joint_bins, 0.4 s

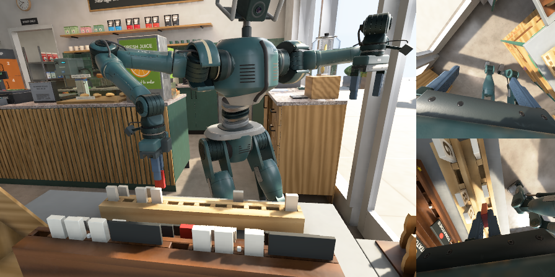R joints 58 111 -88 131 -101 62 -33, 222 -441 116, 0 0 -100, -83 56 0, 11. L joints 97 60 -79 121 -78 103 -118, 373 239 307, 0 0 -100, 0 -100 0, 110. Torso joints 405. Base. Camera 839 -545 414, -87 38 -30, 42 91 -5

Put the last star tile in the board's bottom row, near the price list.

144 131 145 82 164 154 72 0 128 128 128 128 128 128 128 255 128 128 128 128
